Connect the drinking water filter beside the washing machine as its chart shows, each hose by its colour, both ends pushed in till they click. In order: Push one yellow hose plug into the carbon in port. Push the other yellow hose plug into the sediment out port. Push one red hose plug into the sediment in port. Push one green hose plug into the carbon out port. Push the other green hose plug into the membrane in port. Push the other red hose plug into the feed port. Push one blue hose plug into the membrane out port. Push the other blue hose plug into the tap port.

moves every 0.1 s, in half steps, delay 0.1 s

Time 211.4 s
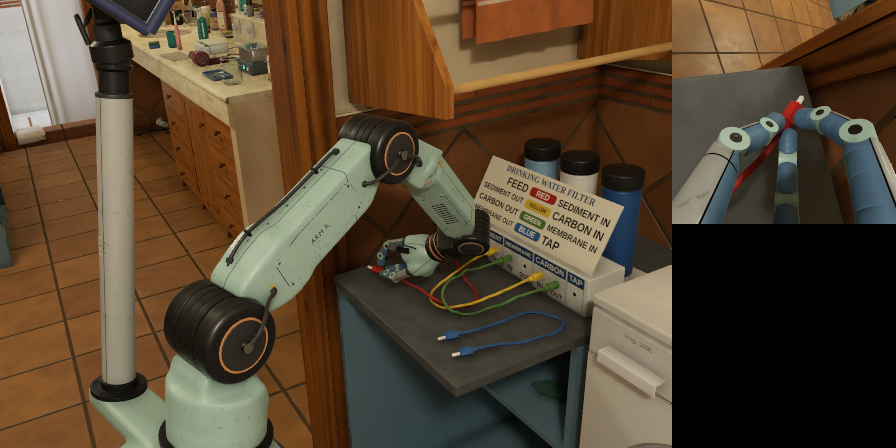C523 R518668586437556554538462584010t500492650i517510647m492509650e512572510

R527496530499560502500
R529498531499560504500
R528498533499560504500
R529498535499560502500
R527498534499560502500
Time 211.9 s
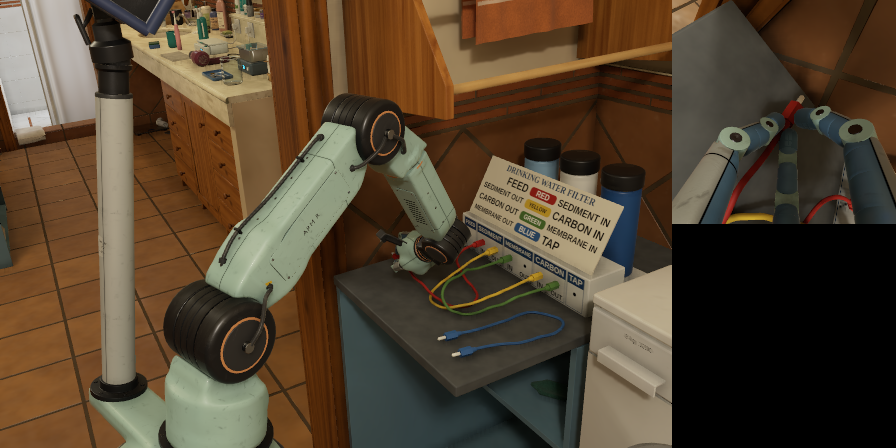C523 R527667595474555579579465550010t500492650i517510647m493509649e507563508

R525500534499556502500
R525502534499552502500
R524500531499548502500
R522500530500544500500
R521500530502540501500
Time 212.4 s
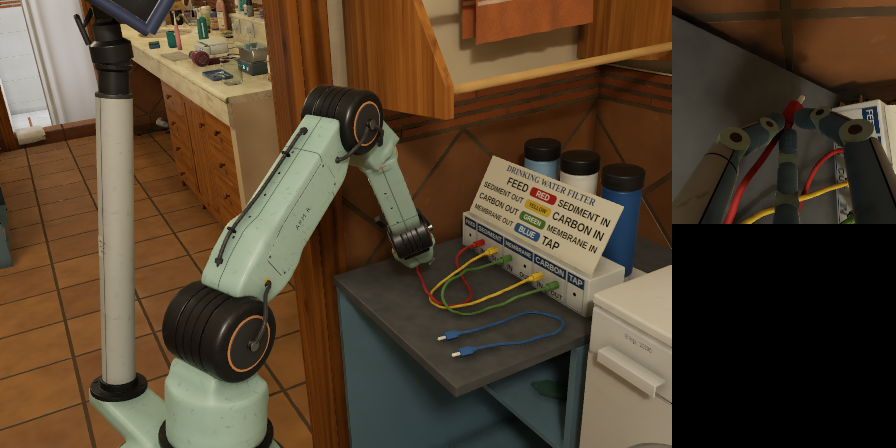C523 R536667604515556581594467505010t500492650i517510647m493509649e499560512

R521502530502538501500
R521500530500536500500
R521500530500534500500
R519500527503534499500
R519500527503534499500
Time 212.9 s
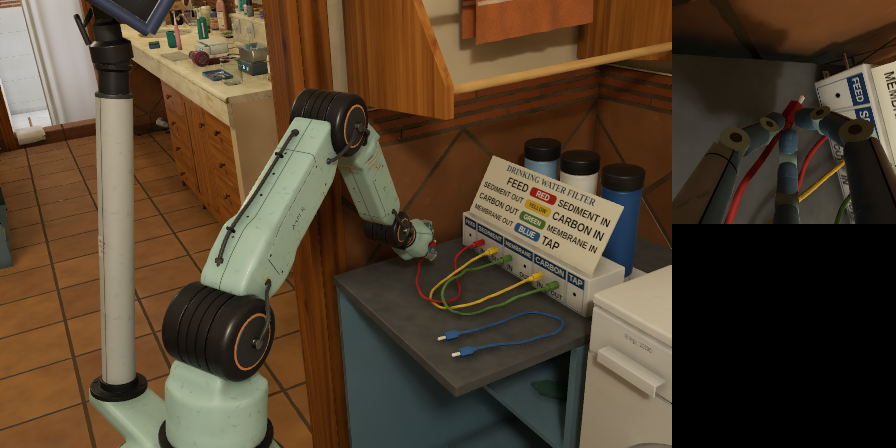C523 R542667611541557572591469472010t500492650i517510647m493509649e494563519

R521502530502532501500
R523502528502532501500
R525502529501534498500
R525502529500536500500
R526504527502534501500
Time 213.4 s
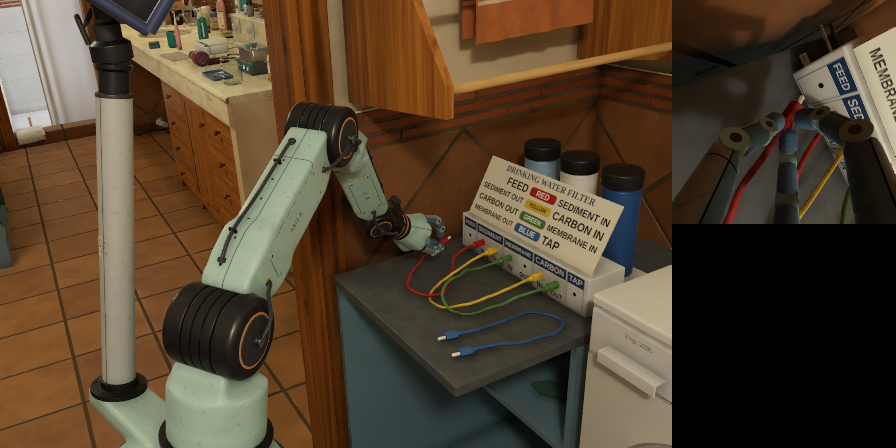C523 R549668618561556556578470445010t500492650i517510647m493509649e490571526

R525504523502528501500
R522502520500520500500
R518502514501512498500
R510502508503506499500
R504500501
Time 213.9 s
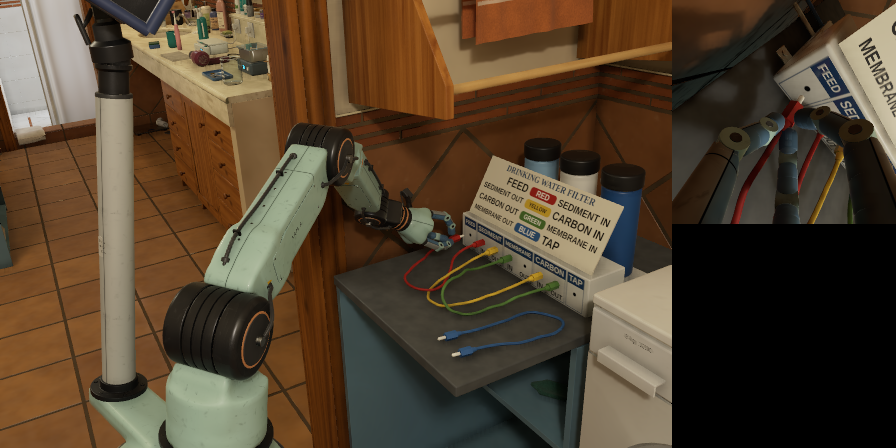C523 R556668624572556541564471429010t500492650i517510647m493509649e489581533

hold
hold
hold
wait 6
R501500503
R505500504
